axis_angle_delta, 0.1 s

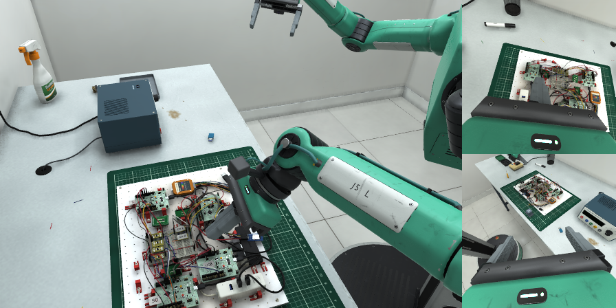R 606 -73 313, -10 78 -62, 97 21 10, 110. L 433 566 169, 54 43 -72, 69 -72 8, 0. Camera 211 916 662, 37 -70 -61, -88 -47 0

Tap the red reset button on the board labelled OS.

right position: 0.0 0.0 0.0; rotation: 0.62 -0.75 0.23 0.1
left position: 1.0 1.4 -5.2; rotation: 0.19 0.47 0.86 6.4; gripper: 0.0
